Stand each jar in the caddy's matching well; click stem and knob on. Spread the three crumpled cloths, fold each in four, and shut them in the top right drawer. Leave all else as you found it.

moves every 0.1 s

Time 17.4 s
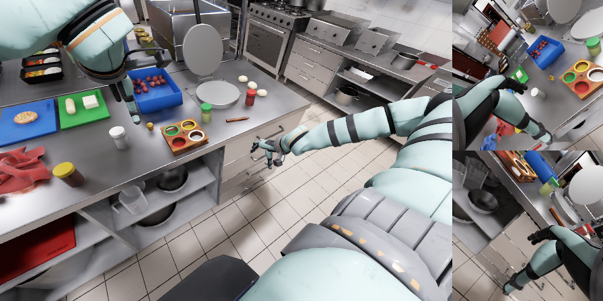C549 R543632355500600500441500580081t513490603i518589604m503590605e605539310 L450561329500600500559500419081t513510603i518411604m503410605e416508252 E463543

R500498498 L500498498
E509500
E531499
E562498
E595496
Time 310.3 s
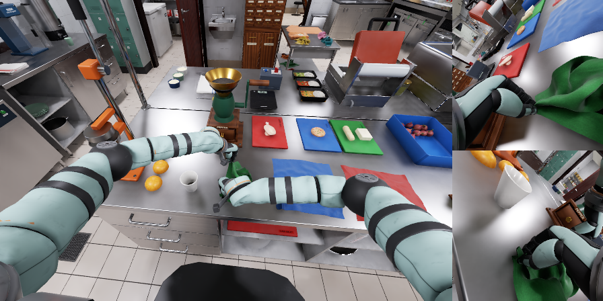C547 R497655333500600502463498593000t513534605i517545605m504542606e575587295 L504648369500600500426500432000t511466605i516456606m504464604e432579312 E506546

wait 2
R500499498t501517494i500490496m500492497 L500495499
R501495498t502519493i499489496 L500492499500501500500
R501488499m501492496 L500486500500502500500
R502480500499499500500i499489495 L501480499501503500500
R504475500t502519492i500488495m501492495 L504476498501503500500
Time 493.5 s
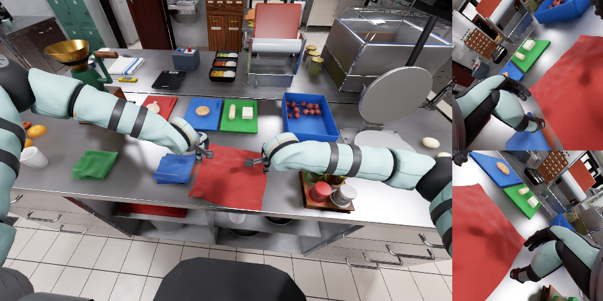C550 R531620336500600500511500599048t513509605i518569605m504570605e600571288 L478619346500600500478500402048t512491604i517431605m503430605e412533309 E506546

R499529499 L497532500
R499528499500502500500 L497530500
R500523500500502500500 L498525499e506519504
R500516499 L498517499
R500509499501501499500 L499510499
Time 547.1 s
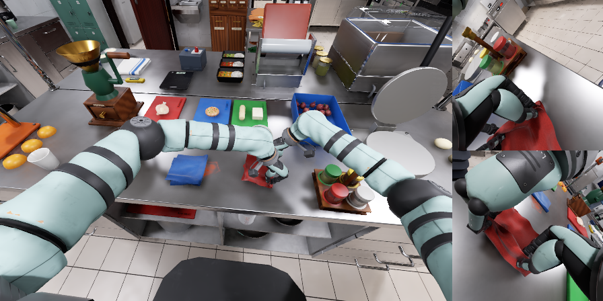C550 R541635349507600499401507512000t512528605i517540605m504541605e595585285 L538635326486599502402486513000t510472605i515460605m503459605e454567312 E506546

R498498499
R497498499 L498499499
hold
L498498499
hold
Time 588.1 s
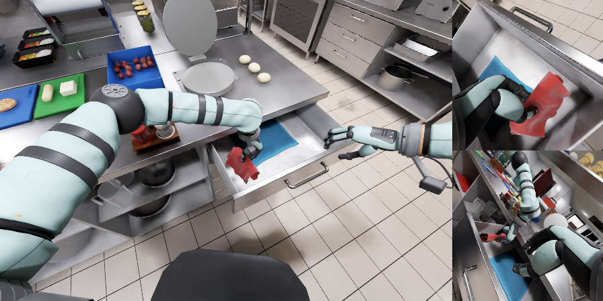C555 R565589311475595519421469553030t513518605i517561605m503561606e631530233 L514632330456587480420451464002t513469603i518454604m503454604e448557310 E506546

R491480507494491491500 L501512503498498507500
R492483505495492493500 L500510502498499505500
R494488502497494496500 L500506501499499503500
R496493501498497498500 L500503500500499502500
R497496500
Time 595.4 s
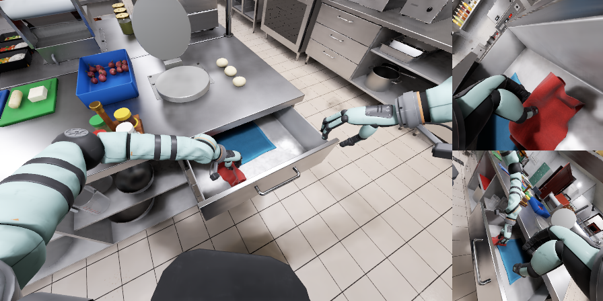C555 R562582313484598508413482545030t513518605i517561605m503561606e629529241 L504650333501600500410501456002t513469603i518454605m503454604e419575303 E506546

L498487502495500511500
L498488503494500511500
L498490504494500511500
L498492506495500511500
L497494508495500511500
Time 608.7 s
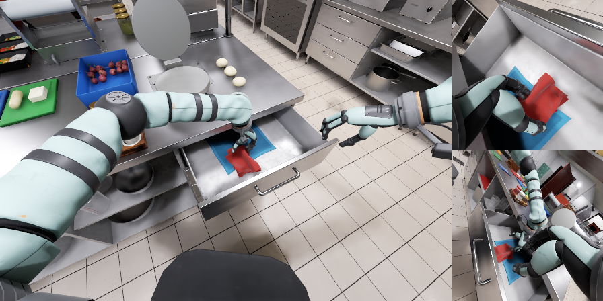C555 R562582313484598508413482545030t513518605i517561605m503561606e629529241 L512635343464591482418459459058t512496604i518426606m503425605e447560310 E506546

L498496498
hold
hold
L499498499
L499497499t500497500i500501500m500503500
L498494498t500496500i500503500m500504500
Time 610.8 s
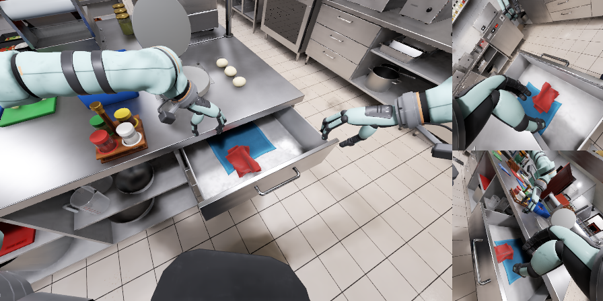C555 R562582313484598508413482545030t513518605i517561605m503561606e629529241 L483592329489599497404489473050t513492604i518430605m503430605e400537299 E506546

L469479488501504494500
L470479488501505494500
L473481489501504495500
L476484490500503496500
L483488493500502497500
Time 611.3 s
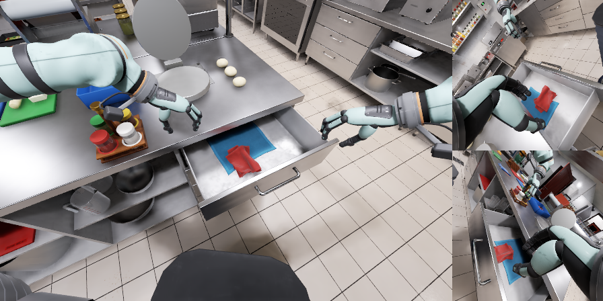C555 R563582313484598508413482545030t513518605i517561605m503561606e629529241 L469582324499600500402499480050t513492604i518430605m503430605e385534285 E506546

L490492496500502498500
L496496498
hold
hold
hold
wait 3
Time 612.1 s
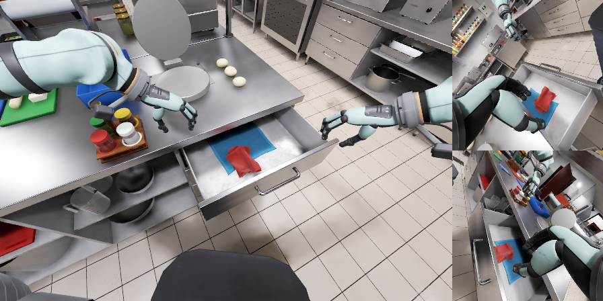C555 R562582313484598508413482545030t513518605i517561605m503561606e629529241 L468581323500600500402500481050t513492604i518430605m503430605e383534283 E506546

B500501500
B500505502
B500511505
L498499499 B499517507
B499523509
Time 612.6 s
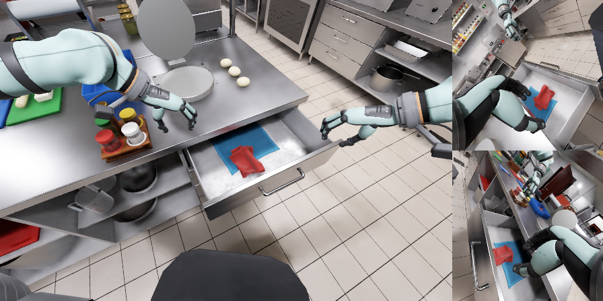C555 R562582313484598508413482545030t513518605i517561605m503561606e627529242 L467581323499600500402499481050t513492604i518430605m503430605e380534282 E506546

B499529511
B499534513
B498539515
B498544517
B498548519
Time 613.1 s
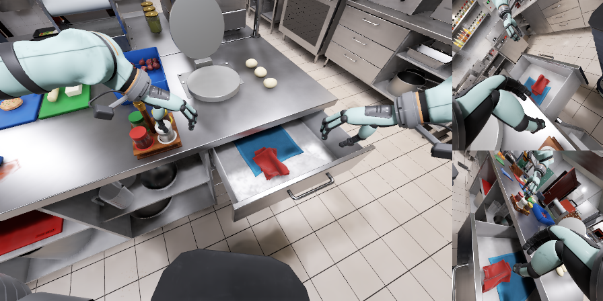C555 R562582313484598508413482545030t513518605i517561605m503561606e629529241 L468581323500600500402499481050t513492604i518430605m503430605e382534283 E506546

B497552521
B497557523
B497560524
B497563525
B496566526
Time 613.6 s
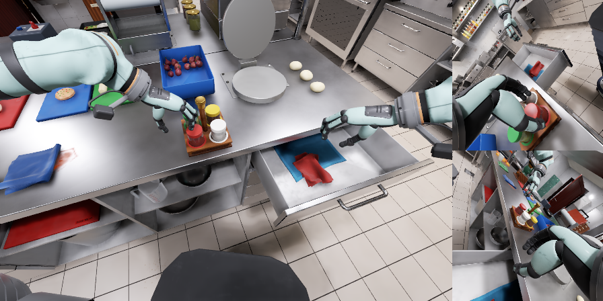C555 R562582313484598508413482545030t513518605i517561605m503561606e629529241 L468581323500600500402500481050t513492604i518430605m503430605e383534282 E506546

B496569527
B496570528
B496571528
B496573529
B496573529
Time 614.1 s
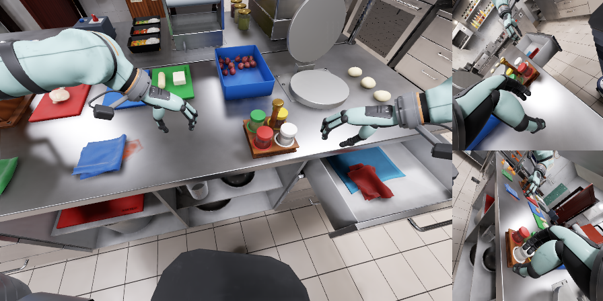C555 R562582313484598508413482545030t513518605i517561605m503561606e629529241 L468581323500600500402500481050t513492604i518430605m503430605e383534282 E506546

B496572529
B496572529
B496572528
B496570527
B496567527
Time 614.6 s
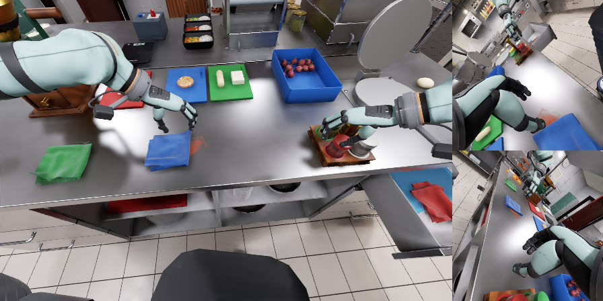C555 R563582313484598508412483545030t513518605i517561605m503561606e630529241 L468581323500600500402500481050t513492604i518430605m503430605e383534282 E506546

B496566526
B497563525
B497560524
B497556522
B497552520
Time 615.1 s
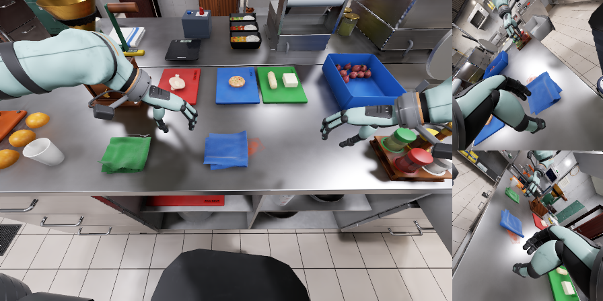C555 R563582313484598508412483545030t513518605i517561605m503561606e630529241 L468581323500600500402500481050t513492604i518430605m503430605e384534282 E506546

B498547519
B498543517
B498538515
B499533513
B499528511
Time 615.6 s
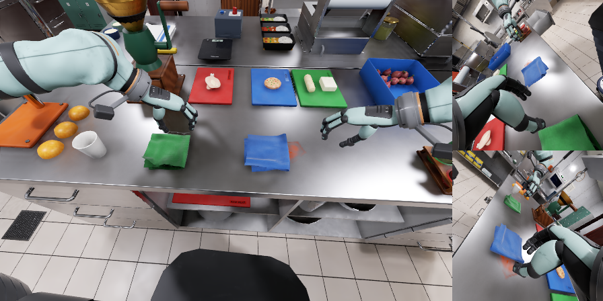C555 R563582313485598508412483545030t513518605i517561605m503561606e628529242 L468581323500600500402500481050t513492604i518430605m503430605e382534282 E506546

B499522509
B499516507
B500510504
B500505502
hold
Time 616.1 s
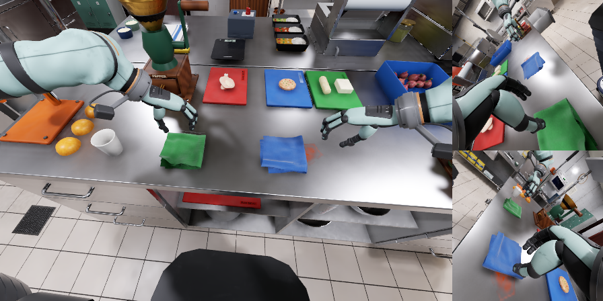C555 R563582313484598508412483545030t513518605i517561605m503561606e630529241 L468581323500600500402500481050t513492604i518430605m503430605e384534283 E506546

hold
hold
hold
hold
R497501500500499499500t500496500i500504501m500504500 L499501500500501500500
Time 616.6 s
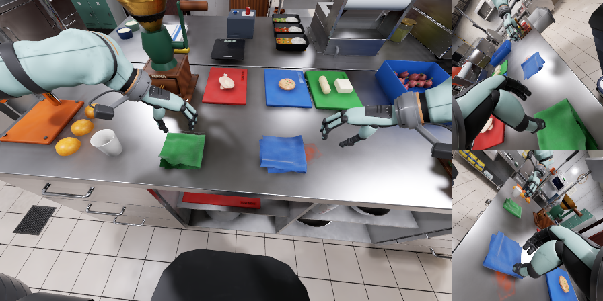C555 R562582313484598508413482545030t513518605i517561605m503561606e629529241 L468581323500600500402500481050t513492604i518430605m503430605e383534283 E506546

R494504502500497499500t500490500i500510501m500509500 L499505501500502500500
R490508506499494497500m500509500 L497510503500504500500
R485512509499491496500 L496514504500507499500
R480516511499489495500 L495519506500508499500
R478518511499488495500 L495522507501509500500
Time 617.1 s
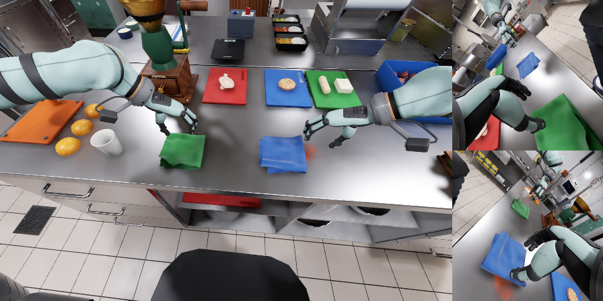C555 R556588317489599504406488533049t513509605i517570606m503570606e626533253 L467588326501600499400501490050t513492604i518430605m503430605e383538284 E506546

R478519512499487494500 L495522506501509500500
R478519511499488494500 L495522505500508500500
R480521510499490495500 L496523505500507500500
R482522509499491496500 L497523504501505500500
R487522507500494498500 L498520502501503500500
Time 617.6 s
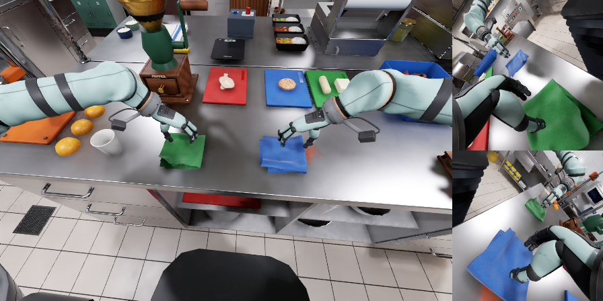C555 R545601324498600500401499513050t513508605i517571606m503571606e617539271 L465602329501600500400501505050t513492604i518430605m503430605e385547287 E506546

R491520504 L498517501
R495514502 L499512500
R497508500500500499500 L500506500500500500500
R499503499 L500502499
hold
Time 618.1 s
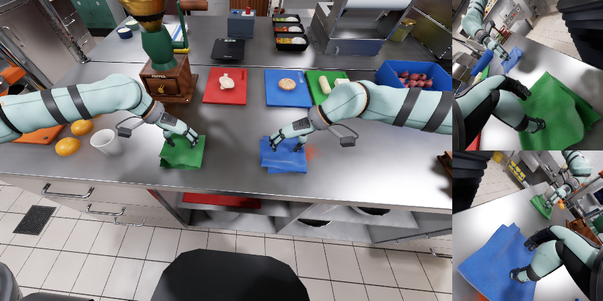C555 R542608325500600500401500510050t513508605i517571606m503571606e614543275 L464608330501600500400501506050t513492604i518430605m503430605e386551287 E506546

hold
hold
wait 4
R501500499 L501499499
R501501499501500501500 L501500500
R500502499 L501502500
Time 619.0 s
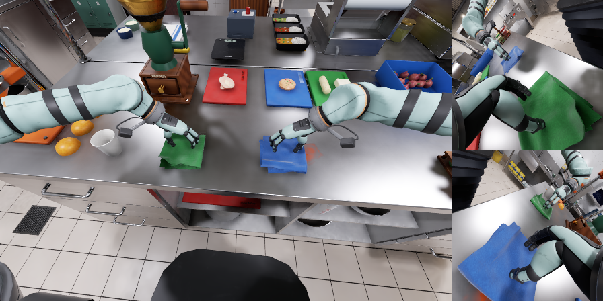C555 R543609325499600501401499511050t513508605i517571606m503571606e614543275 L464609330501600500400501506050t513492604i518430605m503430605e386551288 E506546

R500502499 L501502499
R500502499 L500502499500500499500
R500502499 L500502498
R500502498 L500502498
R500502498 L500502499
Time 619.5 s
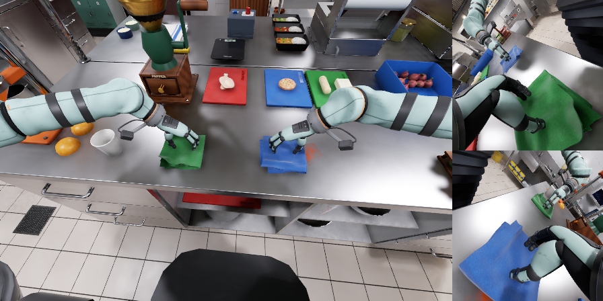C555 R543611325499600501401499510050t513508605i517571606m503571606e614545275 L464611330502600500400502506050t513492604i518430605m503430605e386552288 E506546

R500502499 L500502499
R500502499 L500502499
R500502499 L500502499
R500502499 L501502499
R500501499 L501501499
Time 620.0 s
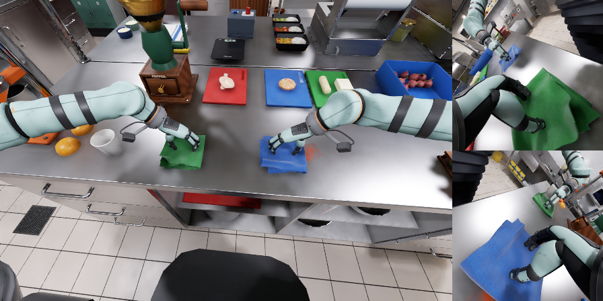C555 R543613325499600501401499510050t513508605i517571606m503571606e614546275 L464613330502600500400502506050t513492604i518430605m503430605e386553288 E506546

R500501499 L500501499
R500502499 L500502499
R500502499 L500502499
R500503499i501500499 L500503499
R500499499 L500499499
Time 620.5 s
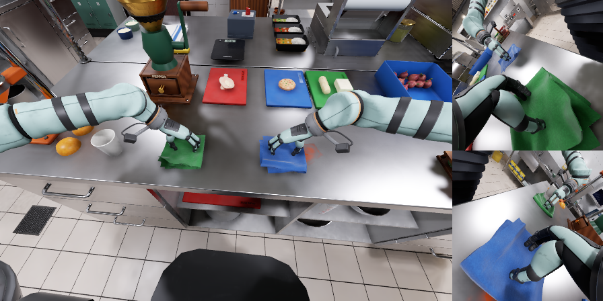C555 R542613326499600501401499510050t513508605i518570605m503570605e614546276 L464613330502600500400502506050t512493604i518430605m503430605e387554289 E506546

hold
L500499500i500499500
Rt500500499
Lt500499500
hold
Rm500501500
hold
R500500499t499501500i499500500 L500501499
R500501499i499500501
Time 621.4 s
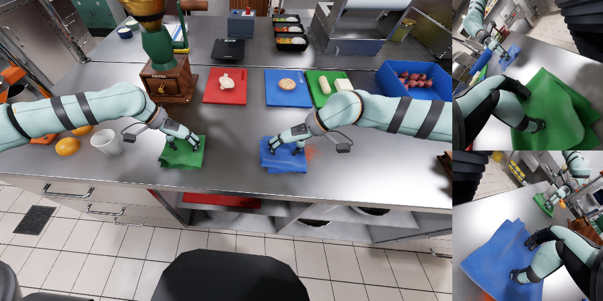C555 R543613325499600501401499511050t513508604i518571605m503571605e614546275 L464613330502600500400502506050t513492604i518429605m503430605e387554288 E506546

Rt499501501m500501500 L500501499
R500501500t500501501 L500502499
hold
L500502499
R500502500
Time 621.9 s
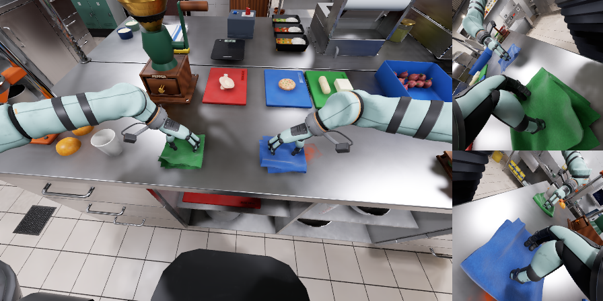C555 R543613326499600501401499510050t513508605i517571606m503571605e614546276 L464613331501600500400501506050t512492604i518429605m503430605e387554289 E506546

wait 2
Rt500504500i500497500m500496500 Lt500495500i500504500m500504500
Rm500495500 Li500505500m500505500
L500503499t500494500m500505500
R500501499t500504500i500496500m500495500 Li500505500m500505500
Rt500504500m500495500 L500502500i500505500m500505500
R501502500t500504500i500495500m500495500 Lt501495500i500505500m500505500
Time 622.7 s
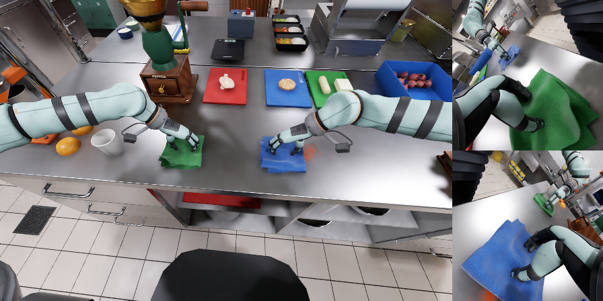C555 R542613326499600501401499510043t512511605i517567606m503565605e614546276 L464613331501600500400501506041t512490604i518435605m503436605e387554289 E506546

Rt500504500i500494500m500495500 Lt501495500i500505500m500505500
Rt500504500m500495500 Li500506500m500505500
Rt500505500i500494500m500495500 Lt500495500i500506500m500505500
Ri500493500m500495500 L500503499t500495500i500506500m500505500
Rt500505500i500493500m500495500 Lt500495500i500506500m500505500
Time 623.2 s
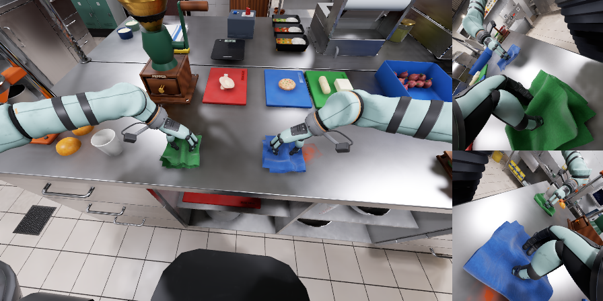C555 R543613326499600501401499510033t512514605i517562606m503558605e614546276 L464613331501600500400501506032t512487604i518442606m503443605e387554289 E506546

R500502499t500506500i500493500m500495500 Lt501495500i500506500m500505500
Ri500492499m500495500 L500502499t501495500i500506500m500505500
Rt500506499i501492499m500495500 Lt501495500i500506499m500505500
Rt501507499i500493499m500495500 L500503499t501494500i500507499m500505500
R501501499i500494500m500495500 Li500506500m500505500
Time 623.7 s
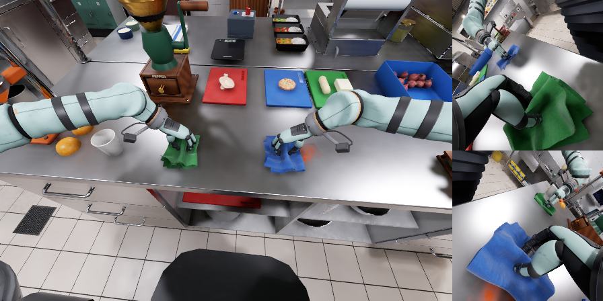C555 R542613326499600501401499511020t512519605i518553605m503551605e614546276 L464613331502600500400501506021t512483604i518450605m503450605e387554289 E506546

Ri500495500m500495500 Lt500494500i500505500m500505500
Rt500506500i500494500m500495500 Lt500493500i500506500m500505500
R500502500i500493500m500495500 Lt500492500i500507499m500505500
Rt500507500i500493499m500494500 L500502499t500497500i500507498m500506500
Rt501502500i500492498m500494500 Li500506498m500506499
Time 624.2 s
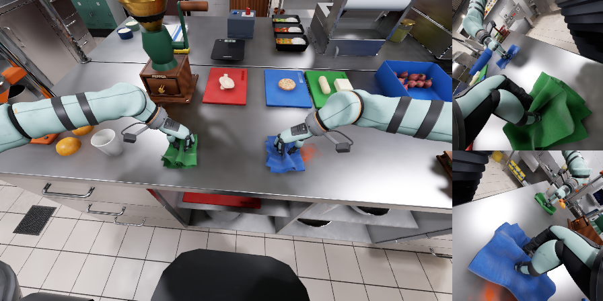C555 R543613326499600501401499511010t512522605i518545606m503544606e614546276 L464613331501600500400501506010t512480605i518458605m503457606e387554289 E506546

Rt501504499 L500503500t501493499i500502499m500501499
R500501499t501510498i500496499m500498499 Lt501488498i499503499m500501499
Rt501514497i499494498m500498498 Lt501484497i499505498m500502499
Rt502517496i499492497m500497498 Lt502484496i499507497m500503498
R500501500 Lt502485496i499508497m501504498
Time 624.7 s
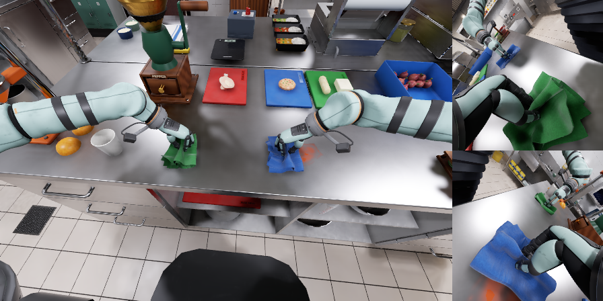C555 R543613326499600501401499510004t512525605i518540605m503541605e614546276 L464613331501600500400501506004t512476605i518460605m503459605e387554289 E506546

Ri499492497m501496498
Rt502516496m501495498
R500502500
hold
L500503499
Ri498492496
hold
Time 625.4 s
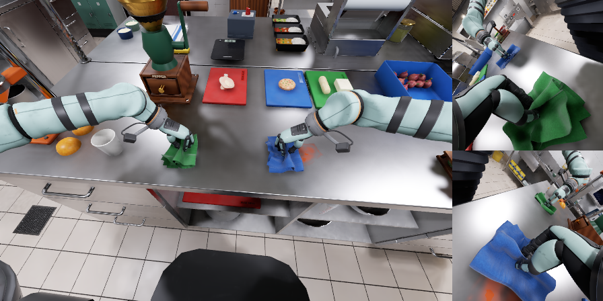C555 R543613326499600501401499511003t512525605i518540605m503541606e614546276 L464613331501600500400501506004t512476605i517460605m504459605e387554289 E506546

hold
R500501499
hold
R500502500m500494497
hold
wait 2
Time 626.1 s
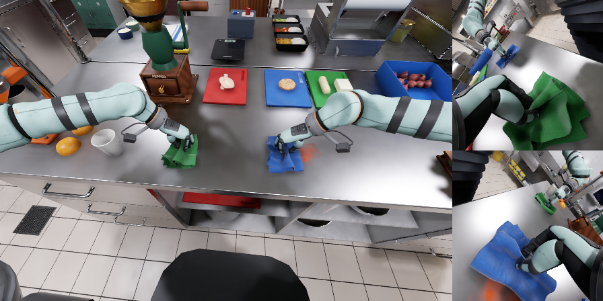C555 R543613326499600501401499510003t512525605i518540605m502541606e614546276 L464613331501600500400501506004t512476605i517460605m504459605e387554289 E506546

hold
Rt502520494i499489495m502494497 Lt502483495i499510496m500505498
R500501500t503521493i498488495m502493497 L500502499t502481494i499511495
hold
Rt503521493
R500500499t502522493 Lt502480494i497511495m500506497
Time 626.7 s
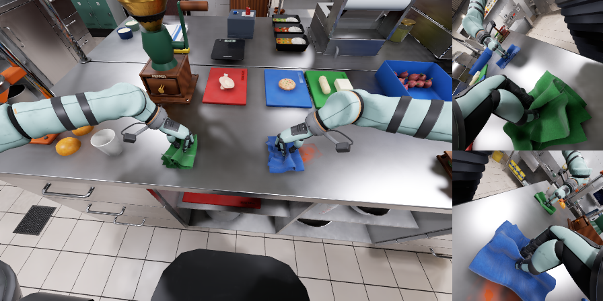C555 R543613326499600501401499511002t512524605i520538604m504541606e614546276 L464613330501600500400501506003t512476605i520460605m504459605e387554288 E506546

L500501499t502480494
hold
Rm500492496
hold
R500501499t503523492
